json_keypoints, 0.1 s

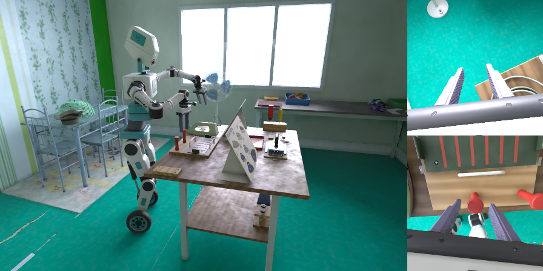R 378 -233 129, 0 0 -100, -49 -87 0, 65. L 530 400 196, 24 37 -90, 82 -57 -1, 52. Base. Camera 479 -2008 679, 2 95 -32, 100 -2 0
{"right": {"points": [378.6, -233.1, 248.9, 399.0, -195.8, 128.9, 357.6, -270.1, 128.9]}, "left": {"points": [500.5, 355.8, 303.6, 559.3, 379.9, 195.7, 500.3, 420.8, 196.5]}, "base": [0.0, 0.0, 0.000]}

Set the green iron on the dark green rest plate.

{"right": {"points": [382.7, -227.9, 286.2, 404.2, -188.6, 166.2, 360.4, -267.2, 166.3]}, "left": {"points": [500.7, 356.1, 303.5, 559.5, 380.2, 195.6, 500.5, 421.0, 196.4]}, "base": [0.0, 0.1, 0.000]}
